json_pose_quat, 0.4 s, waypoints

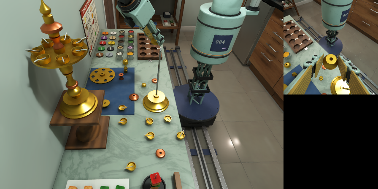R 401 -475 324, -40 47 -79, 77 64 -1, 50. Camera 1197 -564 726, -71 2 -70, 3 100 1
{"arm": {"position": [0.401, -0.475, 0.324], "rotation": [0.294, -0.404, -0.856, -0.133], "gripper": 0.050}}

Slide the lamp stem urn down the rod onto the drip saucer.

{"arm": {"position": [0.494, -0.470, 0.392], "rotation": [0.266, -0.556, -0.764, -0.192], "gripper": 0.041}}
